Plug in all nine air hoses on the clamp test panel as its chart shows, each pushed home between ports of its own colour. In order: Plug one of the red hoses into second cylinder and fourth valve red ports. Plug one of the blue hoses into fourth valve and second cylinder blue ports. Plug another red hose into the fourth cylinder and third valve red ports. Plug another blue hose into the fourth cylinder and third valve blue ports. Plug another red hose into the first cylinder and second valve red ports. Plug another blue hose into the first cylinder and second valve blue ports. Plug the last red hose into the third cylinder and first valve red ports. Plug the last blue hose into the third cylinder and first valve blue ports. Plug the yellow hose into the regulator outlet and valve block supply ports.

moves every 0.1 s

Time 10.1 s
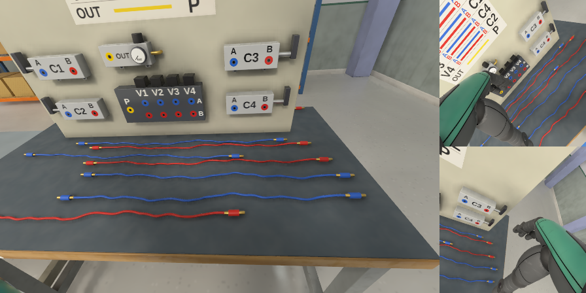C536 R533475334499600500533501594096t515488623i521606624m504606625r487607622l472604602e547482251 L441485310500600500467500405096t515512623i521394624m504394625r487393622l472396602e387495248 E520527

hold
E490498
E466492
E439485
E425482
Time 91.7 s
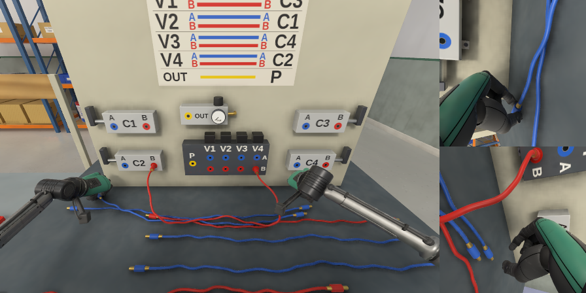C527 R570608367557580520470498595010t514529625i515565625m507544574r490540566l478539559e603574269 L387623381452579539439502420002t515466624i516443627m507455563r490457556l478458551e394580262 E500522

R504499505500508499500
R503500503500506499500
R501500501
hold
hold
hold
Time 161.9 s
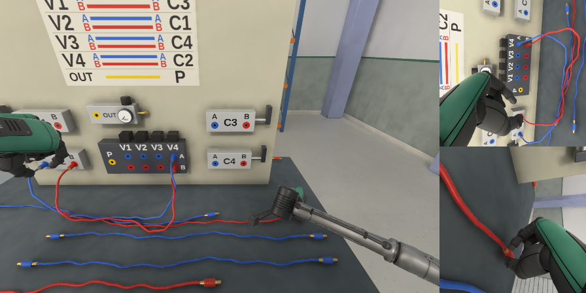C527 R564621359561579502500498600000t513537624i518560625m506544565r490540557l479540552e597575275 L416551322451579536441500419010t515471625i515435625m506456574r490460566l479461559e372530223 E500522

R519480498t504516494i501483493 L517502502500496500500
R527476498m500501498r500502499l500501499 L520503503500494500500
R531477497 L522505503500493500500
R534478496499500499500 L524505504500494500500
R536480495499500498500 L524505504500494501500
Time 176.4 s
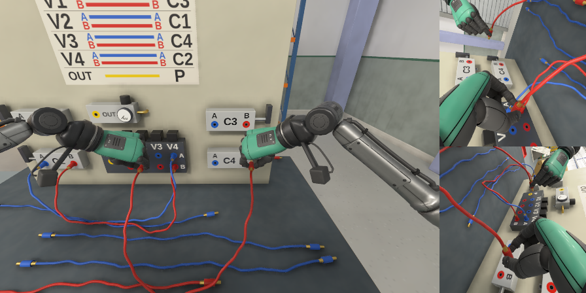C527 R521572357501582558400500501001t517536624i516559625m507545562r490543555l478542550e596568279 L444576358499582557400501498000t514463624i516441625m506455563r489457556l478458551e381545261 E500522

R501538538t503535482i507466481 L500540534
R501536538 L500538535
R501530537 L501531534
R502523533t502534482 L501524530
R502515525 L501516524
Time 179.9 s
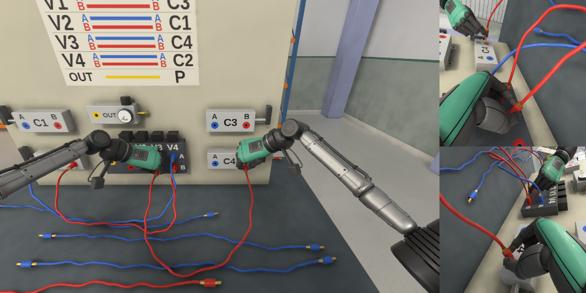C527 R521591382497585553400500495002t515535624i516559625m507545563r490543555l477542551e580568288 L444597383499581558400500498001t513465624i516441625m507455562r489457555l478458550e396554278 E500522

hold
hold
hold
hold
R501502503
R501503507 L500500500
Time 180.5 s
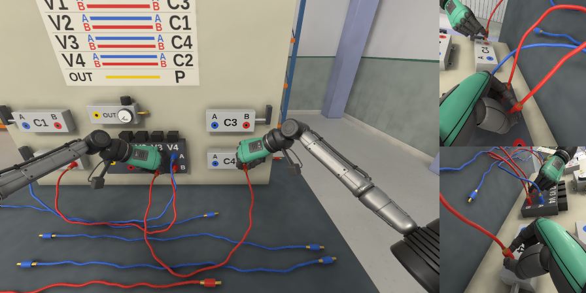C527 R521591382497585553400500495002t515535624i516559625m507545563r490543555l477542551e580568288 L444597383499581558400500498001t513464624i516441625m507455562r489457555l477458551e396554278 E500522

R501502508 L500500502
R500500507 L500500505
R500499505 L500499506
R500499504 L500499505t504484495m500500501
R500500503t501519493i503482493
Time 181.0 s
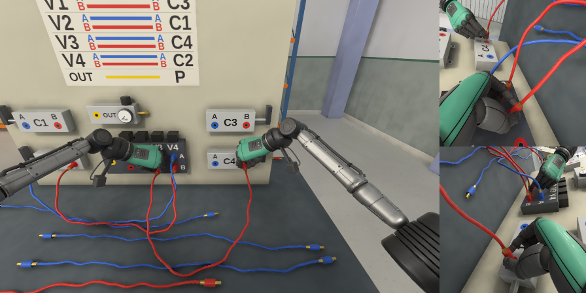C527 R521592386497585552400500495002t516535624i516559625m507545563r490543555l477542551e577566290 L444597385499581558400500498002t514465624i516441625m507455562r489457555l477458551e398555280 E500522

Rt501523492i504478491r500500501
R501500503t501526489i505475488
Rt501529487i505472486
Rt502532484i506469483
Rt502535482i507466481
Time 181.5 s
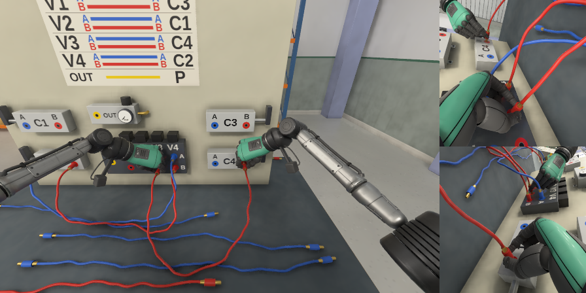C527 R521592386497585553400500495001t516536624i517559625m507545563r490543556l478542551e577566290 L444597385499581558400500498002t514465624i516441625m507455563r489457555l477458551e398555280 E500522

hold
L500501502
hold
hold
hold
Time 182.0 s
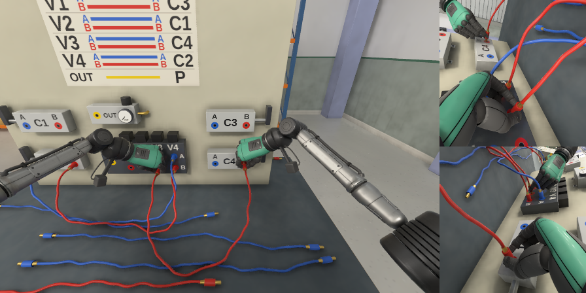C527 R521592386497585553400500495000t516537624i516559625m507545563r490543556l478542551e577566291 L444597386499581558400500499002t515465624i517441625m507455563r489457555l477458551e398555280 E500522

R500500498
R500500493
R500501494t502531485i506468483r500500499 Lt503481493i502518493
R501500497t503524490i505475489m500500499l501500499 Lt503477491i503521491
Rt503516494i503483493r500501499 Lt504474489i504524489
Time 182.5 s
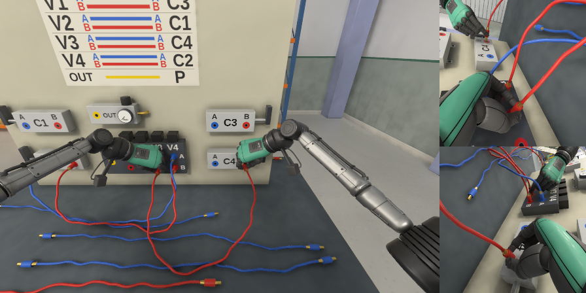C527 R521592384497585553400500495001t512537624i516559625m507545562r490543555l478542550e579568289 L444597385499581558400500499001t515465624i516441625m507455563r489457555l477458551e398555280 E500522

Rt504515495 Lt505471487i506528487
Lt505468484i506531484
Ri502483494m500500501r499500500l500500501 Lt504471487i504528486
R500500500499501500500 Lt505470486i506529485
R500500500498507500500t504517494i502484494e504498500 Lt505467484i506532483
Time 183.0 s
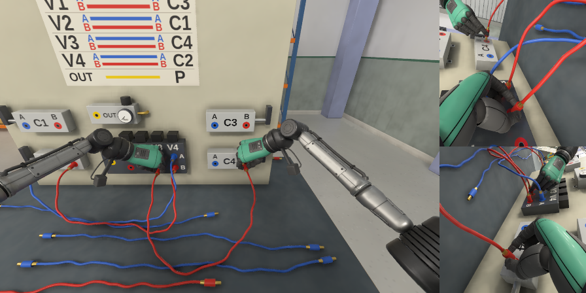C527 R521592384497585552400500496002t512535624i516559625m507545562r490544555l478542551e579568289 L444597385499581558400500498001t515464624i517441625m507455563r489457555l477458551e398555280 E500522

R500500501497512501500 Lt506465482i506534481
R501499503498509501500
R500500504
R500500505500501500500
R500500505
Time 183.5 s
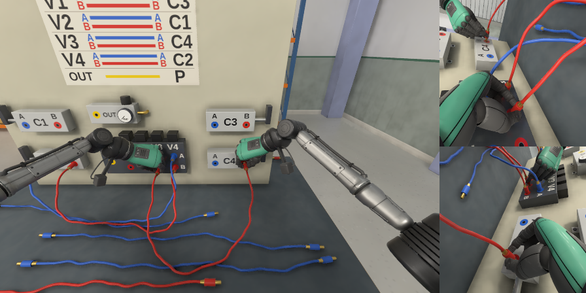C527 R521592385503587550400499507002t513535624i516559625m507545563r489544555l478542551e579566289 L444597385499581558400500498001t515464624i516441625m507455563r489457555l477458551e398555280 E500522

hold
Rt505521492i504481492 Lt505468485i506531484
Rt505525490i505477490 L500500501t504476490i504524489m500500499l501500500
Rt505528488i505474487 Lt503484494i503516494l501500499
Rt505531486i505471485 Lt503481493i503519492
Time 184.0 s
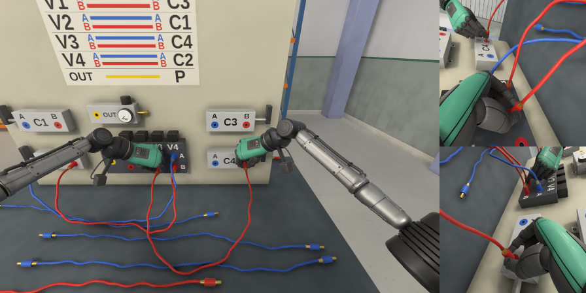C527 R521591386503587550400499507001t514535624i516558625m507545563r489544555l478542551e578566290 L444597386499581558400500498001t515464624i517441625m507455562r489457555l478458550e398555280 E500522

R501500502t506535483i507468483 Lt503484495i502516494
Rt506536481i507467481 Li501516494l500500501
R501500503 Lt503483494m500500501
R501500504
Lt503479492i503520492
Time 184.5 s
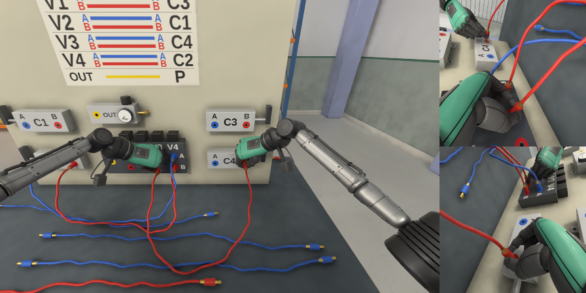C527 R521591386503587550400499507001t515536624i516558625m507545563r489544555l478542551e578566290 L444597386499581558400500499001t515465624i516441625m507455562r489457555l477458551e398555280 E500522

Lt503483494i503516494
hold
hold
R501500497
R501501492
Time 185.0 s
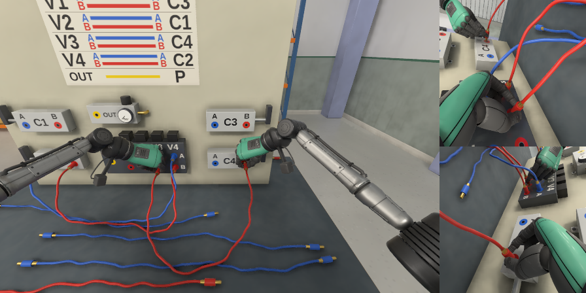C527 R522591385503587550400499508000t514536624i516558625m507545563r489544555l478542551e579566289 L444597385499581558400500499001t515465624i517441625m507455563r489457555l477458551e398555280 E500522

R500501492t506532484i506469483 Lt502482493i502518493
Rt505525490i504476489m500500499l500500499 Lt503478491i503522491
Rt504517494i503484493 Lt503474489i504525489
Ri502484494 Lt504471487i505528486
Rl501500500 Lt504468484i505531483
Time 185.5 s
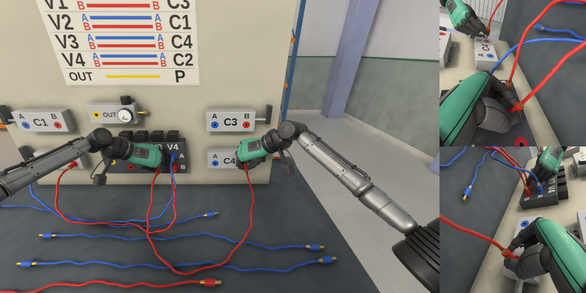C527 R522592383503587550400499508002t514535624i517559625m507545562r489544555l477542550e580567288 L444597385499581558400500498001t515464624i518441625m507455563r489457555l477458551e398554280 E500522

Rt503517494 Lt505466482i505533481
Lt505465482i505534481
R498501502
R496502505
R496502506
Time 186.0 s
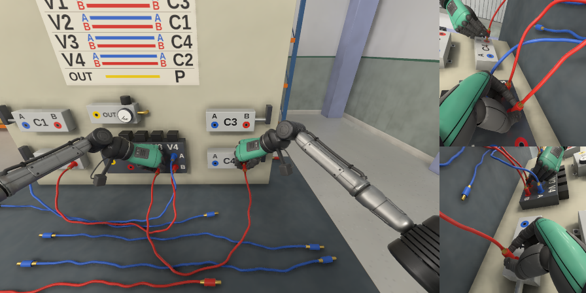C527 R520592385503587550400499507002t514535624i516559625m507545562r489544555l478542550e579567289 L444597385499581558400500498000t514464624i517441625m507455563r489457555l477458551e398554280 E500522

R498501506
R499500505
R500499505
R501500504
Rt502518494i503482493m500500501l500499501 Lt506467483i506532482
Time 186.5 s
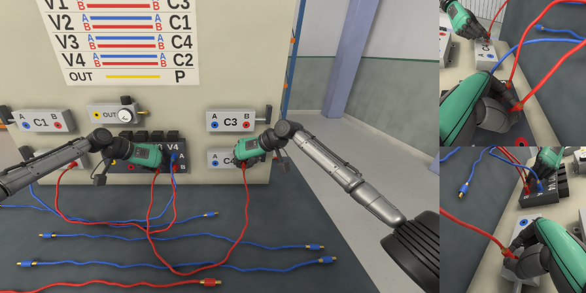C527 R520592387503587550400499507002t515536624i516559625m507545562r489544555l478542550e577566290 L444597386499581558400500498000t514464624i517441625m507455563r489457555l477458551e398555280 E500522

Rt502522492i504479491 Lt505474489i504525488m500500499l501500500
Rt503526489i505475488 Lt504482493i503518493l501500499
R501500502t503530486i506471485 Li503518493
R502499504498497500500t504534483i506467482 L500499503497498500500t503484494i502516494
R504498507494493500500t504535482i507466481 L500499505494496500500l500500501
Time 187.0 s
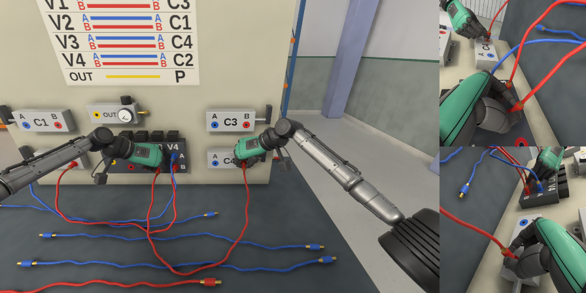C527 R520592387501588548400499504001t516536624i516559625m507545562r489544555l477542551e576565291 L444596386499583556400500497001t515464624i517441625m507455562r489457555l478458550e399554281 E500522

R504499508495494500500 L500499507495497500500t502483494i502518493m500500501
R502500508498497500500 L499501508t503479492i503521491
R501501506 Lt503475489i504525488
Lt504471487i506528486
Lt504468485i506530484
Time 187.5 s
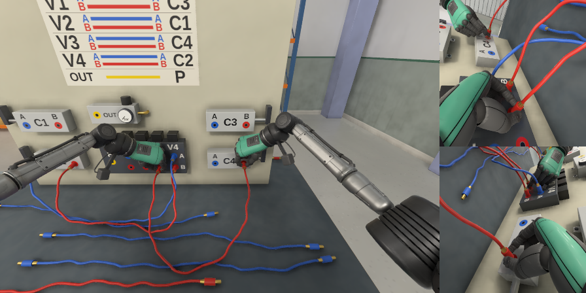C527 R521592389499590545400499499000t516536624i516559625m507545562r489544555l477542551e571561294 L444596387498585553400500495001t515464624i516442625m507455562r489457555l478458551e402553284 E500522

Lt505465482i507533481
hold
Rt501520492i503480491 Lt502480492i503520492
R502502502t500502499i500498499 L498501502t500498500i500502500
R502502501t500499500i500501500 Lt500501500i500499500
Rt500498500i500501500 L499501502t500502500i500499500
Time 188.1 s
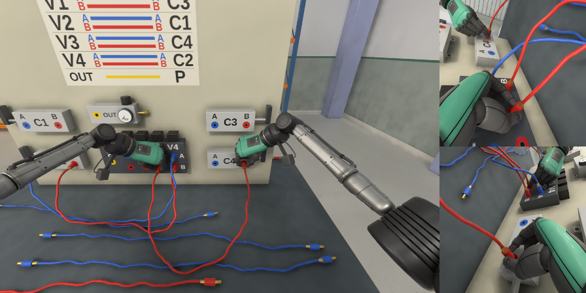C527 R521592388499589545400499500003t516535624i515561625m507545563r489544555l477542551e572562293 L444596387498585553400500495003t515465624i515440626m507455563r489457555l478458551e401553283 E500522

Rt500498500i500501500 Lt500502499i500499499
R500500501t500498500i500501500 Lt500502500i500498500
R500501498501500500500t500495500i500504500m500500502r500499502l500500501 L499501499t500503500i500497500
R500502492505500500500i500505500m500498506r501497504l501498505 L500503493501502501500
R500503486508500500500t499497500i499503500m500499505r500498504l501499504 L501504488501503501500i500499500
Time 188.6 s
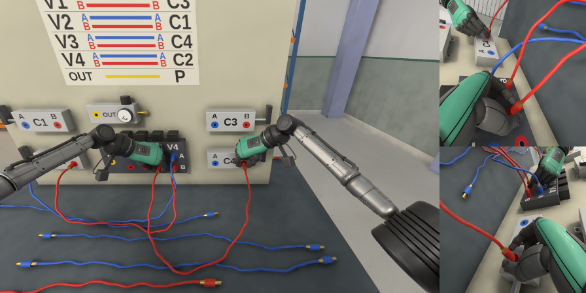C527 R521592387499588547400499500010t516530624i516565625m507544565r490542557l477541552e575564291 L444597386498584554400500496008t515469624i516436625m507455563r489457555l477458551e400554281 E500522

R500503484509500500500i499500500m499499507r500498507l501498506 L501503485502503500500t500502500m500500502r500501502l500501501
R499502486507499500500i500498500r500499505l501499504 L501502487502503500500m500500504r500502506l501502505
R499501492m500500505r500499504l501499504 Lm500501505r500502504l501503505
Rm500500502r500500502 Li499500500m500501508r500502506l501501504
Rm500500502r500500502 Lm499500505r501501505l500500503
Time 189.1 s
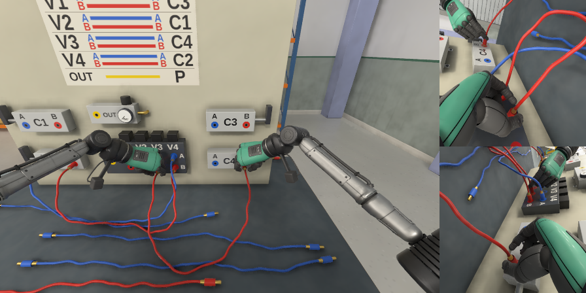C527 R521593382499583556400499499010t515529624i515565625m506543572r490540564l479539559e582570287 L444598381499583556400499500010t515471624i516436625m507456567r490459560l478461555e396555278 E500522

Lm499499504r500501505l500499503
Lm500500502r500500502l501500502
Lm500501503r500500501
R500499499 L500498498m500500502l501501501
L501498498m500500502
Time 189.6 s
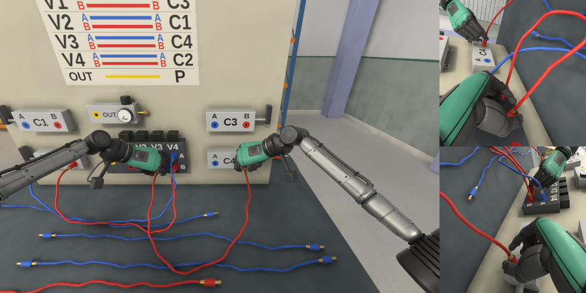C527 R521593382499583556400499499010t515529624i515565625m506543573r490540566l479539559e582570286 L444598381499583556400500500009t515471624i515436625m506457574r490460566l479460559e396555278 E500522

Lm500500501
hold
hold
R500499500t500504500i500496500 L500499500t500496500i500504500
R500498501 L500498501i500505500
Rt500504500i500495500 Lt500496500
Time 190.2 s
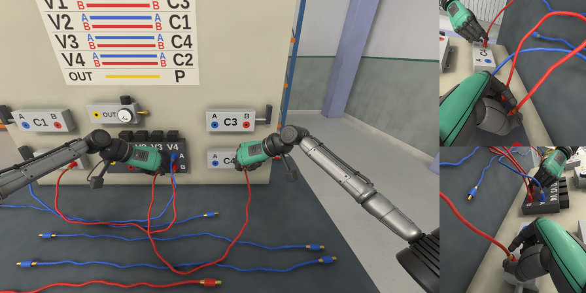C527 R521593382499583556400499499005t515532624i516561625m506543574r490540566l479539559e582570287 L445597381499583556400500500004t515467624i515439626m506457575r490460566l479461559e396555278 E500522

Rt500504500i501495500m500500501 L500498500t500496500i501505500
R500499500i501495500 Li501505500
Rt500504500i501495500 Lt500497500i501505500
R499498500t500504500i500495500 L501499500t500496500i500505500
R499497501t500502500i499500500 L501499502t500499500i500501500
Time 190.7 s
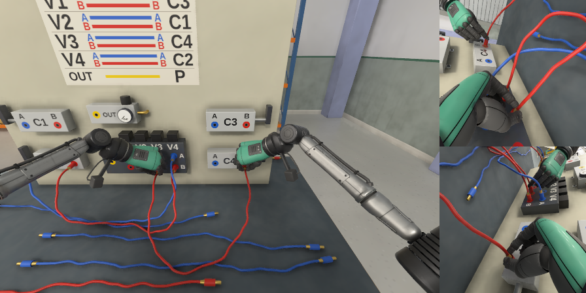C527 R521592383499583556400499499000t515536625i516556626m506543574r490540566l479539559e582570287 L445597381499583556400500500000t515465625i516444626m506457575r490460566l479461559e396554278 E500522

R500498505t501514495i502485494m500500499r500500499l500500499 L500500505t501486495i502515494m500500498r500500499l500500499
R502500509t503528488i506472486m500500497r500500497l501500497 L499501508t503471488i506529486m500500497r500500497l500500498
R502502511t504537480i508463478 L498501511t504463481i508537478m500500497l501500497
R503502513t503536481m500500497r500500497 L498502514m500500497r500500497
R504504516t502531485i507469483m500500497r500500497l501500497 L497503516m500500497r500500497l501499498
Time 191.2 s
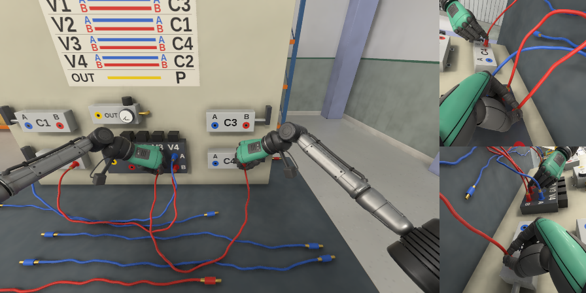C527 R521592386498583555400499498000t518538624i517554625m506543571r490540562l479539557e579568291 L445597385500583555400500500000t518462624i517446626m506456571r490460562l479461556e399555282 E500522

R504505517t501526488i505474487m500500497 L497504517501499500500t503464481m500500497l500500498
R504505516501501499500t500521492i504479491m500500497r500500497 L497505516t501466483i507534480m500500497r500500497l500500498
R504506515t499515495i503485494m500500497r500501498l500501499 Lt500471486i506529484m500500497l500500498
Rt498510497i502490497m500501498r500502499 Lt498475490i504525488m500500497r500499498l500499498
Rt498507498i501492498m500500501r500501501l500501501 Lt497481493i503519492m500499498
Rr500500502l500500502 Lt497486495i502514494r499498500l500499500
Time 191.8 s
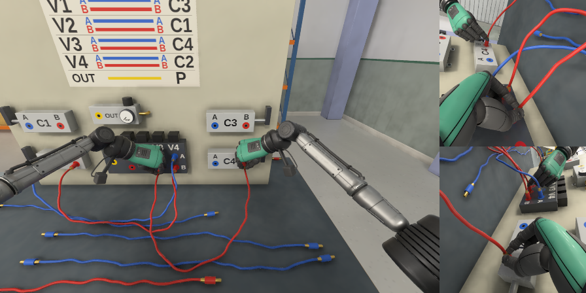C527 R521592388498583556400499498000t519538625i518555626m506544567r490541560l479540554e577568292 L445597386500583555400500501000t520463624i517447626m506456566r490459559l479460553e400555284 E500522

Rm500500503r500500502 L496507517t496491497i501509497m500500502r500499501l500500501
Rt497508498i500491497r500500502 L497508518t495492497i500508497m500501503r500500502l500500502
Rl500500501 L497508518
L498507517m500500503r500501502l501501502
L496506518r500500502
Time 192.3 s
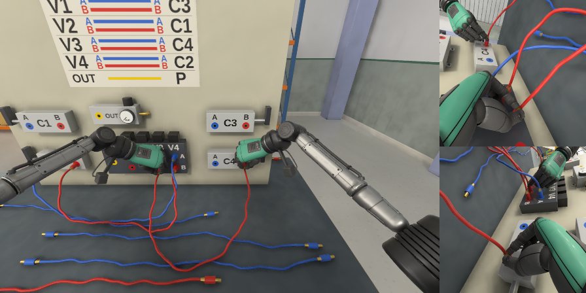C527 R521592388498583556400499498000t518537625i517555626m506544570r490541562l479540556e577568292 L445597386500583555400500501000t520465625i517448625m506457568r490459561l478460555e401555285 E500522

Ll500500502
L494506517l500500501
L494507517e503497502
L495507518
L496506518
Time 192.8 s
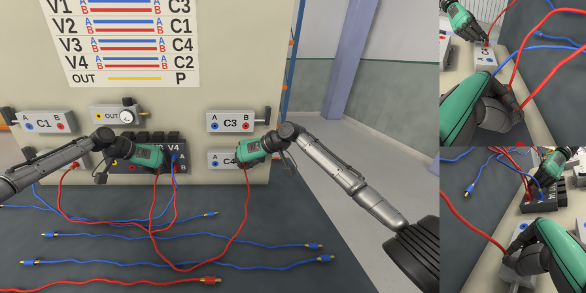C527 R521592388498583556400499498000t518538625i517555626m506544570r490541562l479540556e577568292 L445597386500583555400500501000t520465624i517448625m506456570r490459562l479460557e400555285 E500522

hold
hold
R504508516 L496508517
R503510517 L496509517
R503509517
R503509517 L497508518
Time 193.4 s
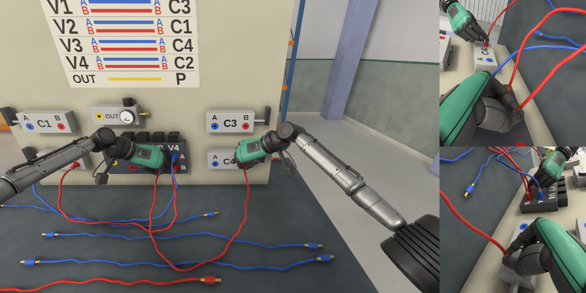C527 R520592388498583555400499498000t518537625i517554626m506544570r490541562l479540556e577568293 L445597387500583556400500501000t519465624i517448625m506456570r490459562l479460557e400555285 E500522

R503508517 L497507518
R505507517 L495506518
R506508517 L494507518
R506509517
R505509517
R504509517 L496508518
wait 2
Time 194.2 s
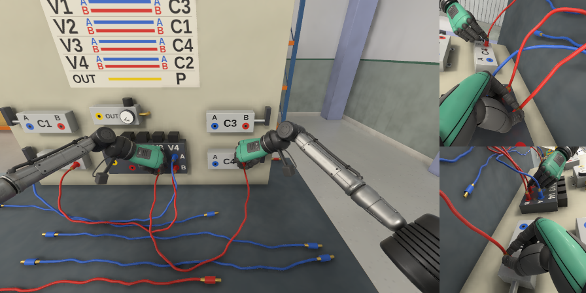C527 R520592388498583555400499498000t518537625i517554626m506544570r490541562l479540556e577568293 L445597387500583556400500501000t519465624i517448625m506456570r490459562l479460557e401555285 E500522

R503507510 L497506510
R501506503 L498505503
R500504499 L499504499
R500503496e510501496 L500502496
R500503496 L501502496t498489497i501509497
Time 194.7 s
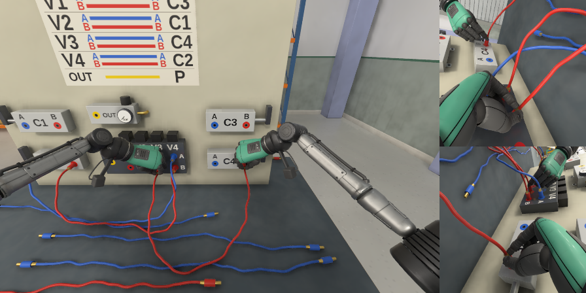C527 R520592384499583556400500499000t516537625i516555626m506544570r490541562l479540556e581568288 L445597382500583556400500499000t517465624i516447625m506456570r490459562l479460557e396554279 E500522

Rt500509497i502490497m500500501 Lt499488497i502511497
R500502498 Lt500487497i502512496
Lt500486496i502513495m500500499r500500499l500500499
R500500499500500500500 L500500500500500500500t500490497i502509497 B500500500
hold
